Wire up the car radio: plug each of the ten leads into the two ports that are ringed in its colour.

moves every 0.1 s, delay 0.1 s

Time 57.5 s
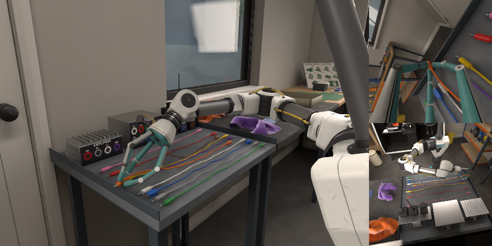C515 R461579398446557438538582543007t500487699i509505699m493502698e580543484

R504492507499508500500t500510496i486490493m514494494
R509486517499515501500t500509497i487491494m512495495e529479506
R514481527498520502500i488492495m511496496e541472507
R517478535498522503500t500508498
R517479540498522503500
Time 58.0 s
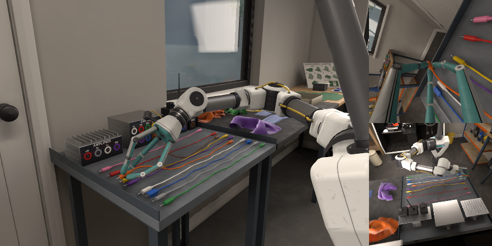C515 R463575404437556446542583536008t500487698i509505699m493503698e587537485

R517481543499522502500i487491494m512495495
R517483543499521502500t500510497i486490494m513495495
R517484544500521502500t500511496i485489493m515494494
R517487545500522502500e540472492
R517488545500522502500i485490493
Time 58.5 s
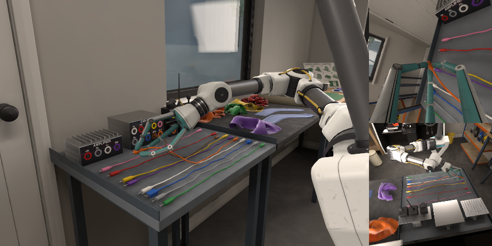C515 R470567427419551471548586518007t500487698i509505699m493503698e611521484

R517490545500522503500t500510497e535484493
R516493546499522503500e530502499
R515496547499522503500e524512502
R515496547500523503500
R515497546501523503500
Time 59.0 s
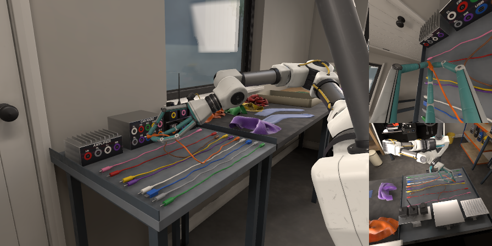C515 R476564447412547495547588502007t500487698i509505699m493503698e622519483

R514500546501523502500
R512502547501522502500e508504500
R512505547501522503500m515495494e505506501
R511508546501522503500e501506502
R510512545501523503500e494506503
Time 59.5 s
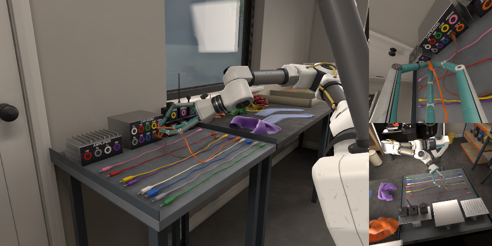C515 R482564470413544524542590488007t500487698i509505699m493503698e628521483

R508516544502523502500
R506520542502522502500
R502526538502521502500
R499530533502519502500
R495531524502513501500e473511506
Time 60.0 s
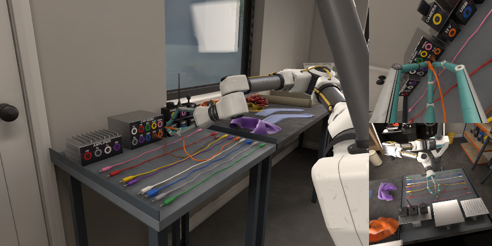C515 R486573494426539554532592477007t500487698i509505699m494503698e620525485

R494526516e481511504
R496516508e492507503
Re498505502
hold
hold
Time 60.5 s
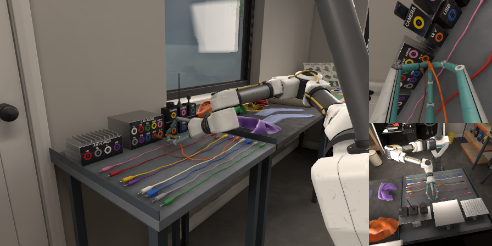C515 R484582500430538561529592475007t500487698i509505699m494503698e615527486

hold
R494500502500499500500t500511496i482487491m518494492
R489501505500498501500t500517494i475483487m525490488
R488501507t500518493i474483486m526489487
R490500506
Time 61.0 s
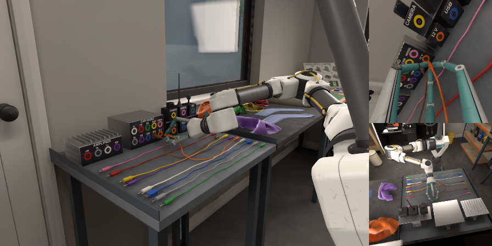C515 R483582501430538560529593475007t500487698i509505699m494503698e614528486

R493498504
R494498504t500511497i481487491m515493494
R496498503
R496498502t500513495i481489491m515491493e498498500
R497498502t500514495i481489492
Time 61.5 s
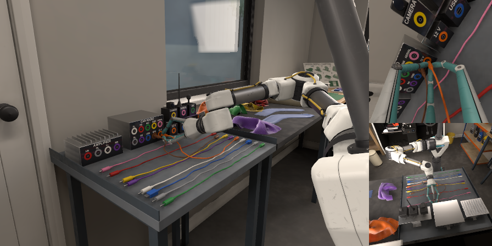C515 R479583503429538560529593476006t500487699i509505699m495503698e612529486

R496498502t500516494i479487490m518489491
R497499503t500518494i477485489m521487490
R497499503t500520493i476483487m522486489
Ri478485488m520490490
Rt500513496i482487491m516492493
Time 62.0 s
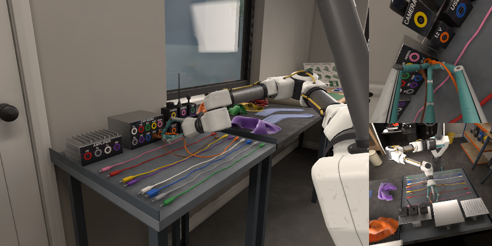C515 R478583505429538560529593476000t500492697i504504698m499499696e611528486

Rt500498503i500498502m498503504
Rt500499503
Rt500501502i498497501m500502503
Rt500505500i495495500m503499501
Rt500507499i494495499m505498500
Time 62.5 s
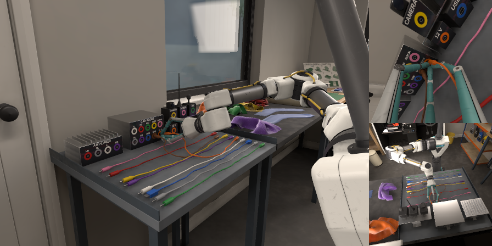C515 R478582505429538560529593476001t500490700i506505700m496501700e611528486

Rt500507499i493495498
Rt500507499
Rt500508499
Rt500506497i492495496m508495496
Rt500514494i481488491m519489491
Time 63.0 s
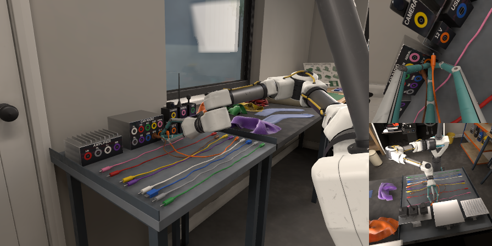C515 R478582505429538560529593476000t500495701i505504702m496503702e611528486

Rt500522489i471482484m529483484
Rt500525489i467481482m533481482
Ri468481482
Rm532481482
hold
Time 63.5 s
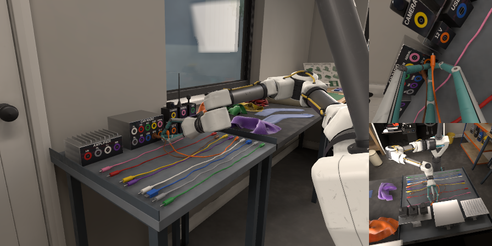C515 R478582505429538560529593476000t500496699i504503701m496502701e611528486

hold
hold
R506497498499501497500t500522490i470482483m530482483
R512496497498503494500t500520492i473484486m527484486
R515494497497506489500t500518493i476485487m525485487
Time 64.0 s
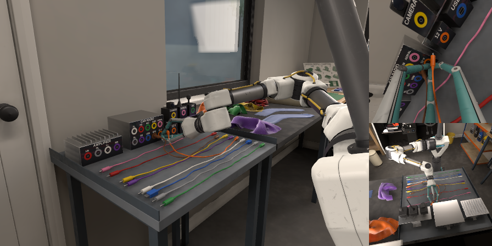C515 R478583505429538560529592475000t500496699i504503701m496502701e612528486

R514493497496509485500t500516494i477486489m523486489
R511492497495510482500i478487489m522487489
R510492498494511482500t500515494i479487490m521487490e476477490
R508492498493511482500i480488490m521488490
R505493498493511483500
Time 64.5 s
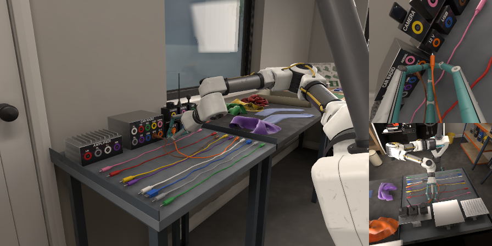C515 R485581505447555564544583465000t500496700i504503701m496502701e607519483

R503495498494508488500t500514495i480488491m520488491
Ri481488491
R501498499499501498500
hold
Rm520489491
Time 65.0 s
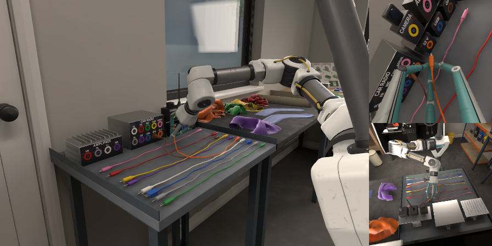C515 R488581505463567564552572455000t500495700i504503701m496502701e599514480

hold
hold
Rm519489491
Rt500514495i481489491
hold
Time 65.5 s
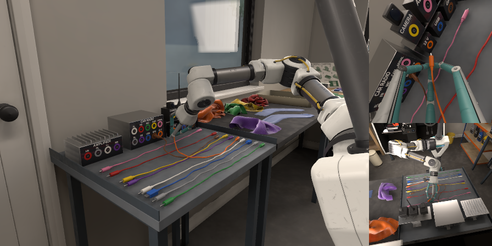C515 R488581504463567564553572455000t500495700i504503701m496502701e599514480

hold
hold
hold
hold
hold
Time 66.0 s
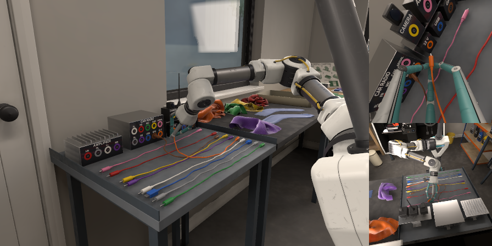C515 R488581505463567564553572455000t500496700i504503701m496502701e599515480

hold
hold
hold
hold
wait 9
R508497500500507500500
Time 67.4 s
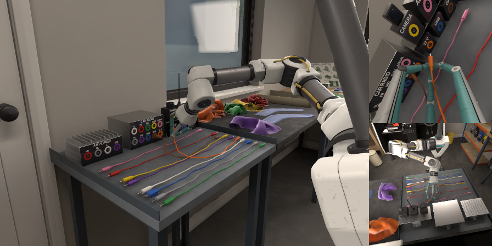C515 R488581505463567564553572455000t500496700i504503701m496502701e599515480

R517497503500514499500
R529496510499520499500
R537496516499521499500e503497499
R542496524499521499500e510499501
R544496529500521499500e514500502
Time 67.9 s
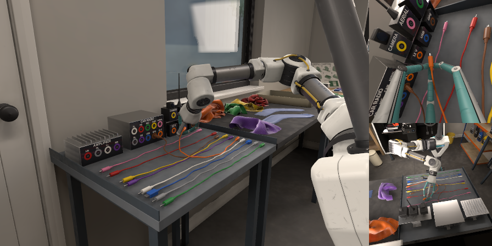C515 R499580509479568570542571443000t500496700i504503701m496502701e599513480

R544498534499521499500e514505504
R542499537499521500500e512506504
R540500539499520500500
R537500541500519500500
R535501542500513499500
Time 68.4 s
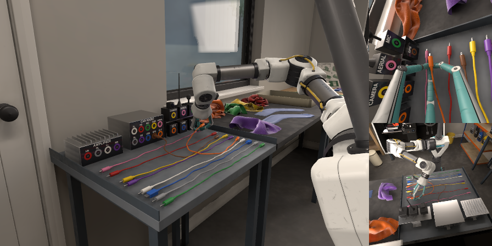C515 R518580525501569572523570432000t500496700i504503701m496502701e605514481

R531502541
R525502534
R518502526
R509501514t500505499i494496497m506497497
R504499506
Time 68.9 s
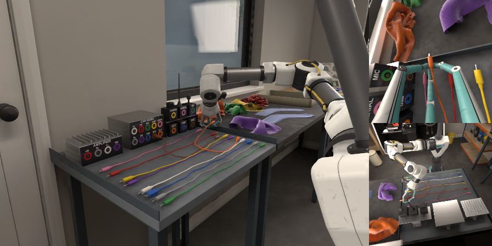C515 R530582541508570571517570430000t500495700i504503701m496502701e613518483

R501498501i494496497m505497497
Rt500505498i494496497
Rm506496497
R500499499t500507497i492494496m508495496
R502501501t500509497i489493495m511493495e500500500
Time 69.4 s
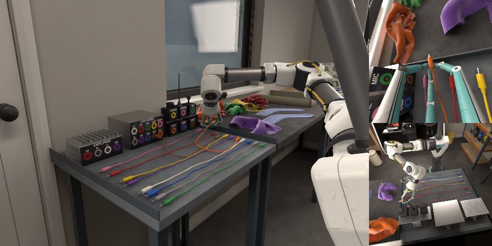C515 R531582542508569572517570431000t500495700i505504701m495503701e614519483

R504503503
R503503502t500501498i497497497m503497497
R500501500t500486499i510505498m490505498
R498500498t500476500i520510499m480511499
R497498497t500478500i519511500m481511500
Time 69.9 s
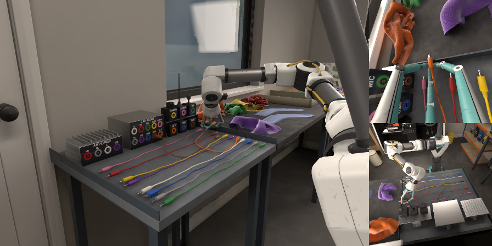C515 R532583543508569572517570431009t500488699i509506699m491505699e615519483

R498498497
R499496497t500497500
R499488497500501500500
R499478497501503501500i501500500
R498476496503509502500
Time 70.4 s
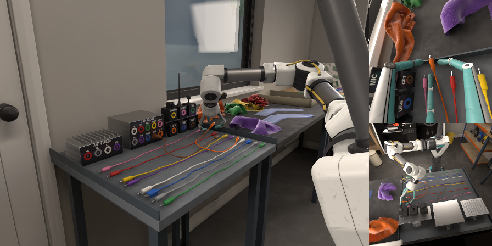C515 R531580543508569572516570430045t500471700i525515699m475514699e613518483

R497480495505514504500
R496485494506518504500
R495486493507520504500t500503500i498499500m502499500
R495487492508521503500t500509500i493496500m507496500
R493488490508521503500t500512500i490494500m510495500
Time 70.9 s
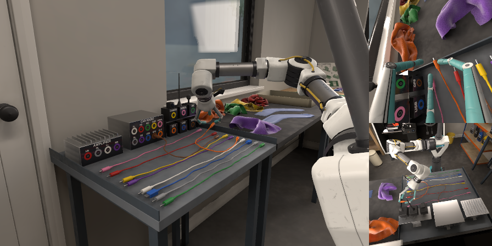C515 R530573541521565573497575434043t500472700i524514699m476514699e605515481

R493491489508521502500t500503499i496498499m503498499
R493493489508520502500t500507498i491495498m509495498
R494496489508520501500t500502500i498499500m502499500e458502491
R494498490508521501500t500503500i497498500m503498500
R494501492509521500500t500499501i501501501m498501501
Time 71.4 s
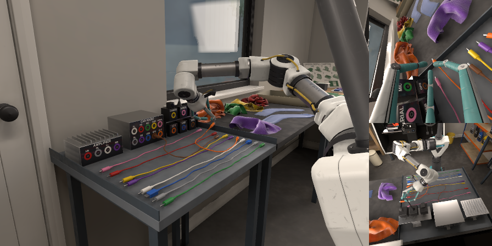C515 R529570536544556570475582449020t500483699i514508699m486508698e585513477

R495503494508520500500t500501500i498499500m502499500
R497503496506514500500t500506498i493496498m507496498
R499500497t500501500i499499500m501500500
Rt500498501i503501501m497502501
hold
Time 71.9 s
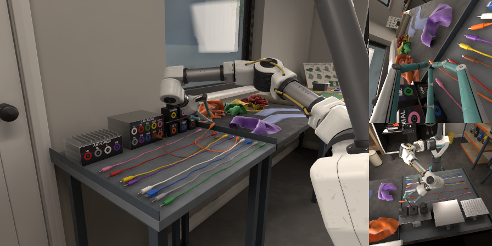C515 R528571535557551564466586462013t500486698i511506698m489506698e575516474

hold
R507503507500498500500
R513508515501496499500
R516513519501494499500
R513516516501494499500
